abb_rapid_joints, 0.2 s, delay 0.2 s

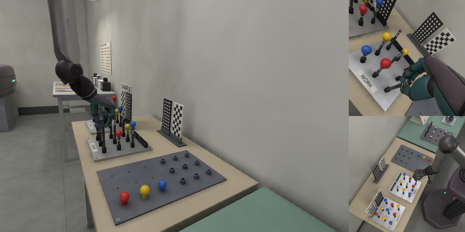R joints -30 47 -7 133 -10 -38 9, 388 171 960, 0 0 -100, 87 49 0, 2, tips 15 37 125, 24 55 125, 6 55 125, -10 41 63, -22 40 57. Torso joints 863. Base. Camera 369 -553 1208, 40 87 -27, 91 -40 8
MoveAbsJ [-30.4,47.2,-7.1,133.1,-10.5,-37.8,8.7], vmax, fine, tool0;
g_MoveTo 2.5;
Set_thumb [14.8,37.4,124.7];
Set_index [23.9,55.0,125.2];
Set_middle [5.9,54.9,125.2];
Set_ring [-9.7,41.2,62.9];
Set_little [-21.6,39.6,56.9];
Set_torso [863.3];
Set_base [0.0,0.0,0.0];

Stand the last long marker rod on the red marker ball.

MoveAbsJ [-30.6,52.2,-6.9,131.1,-9.3,-40.8,8.3], vmax, fine, tool0;
g_MoveTo 0.0;
Set_thumb [15.0,39.7,124.1];
Set_index [23.7,53.0,124.6];
Set_middle [5.9,53.7,124.3];
Set_ring [-9.8,41.2,62.1];
Set_little [-21.3,39.6,56.9];
Set_base [-0.1,-0.2,0.0];
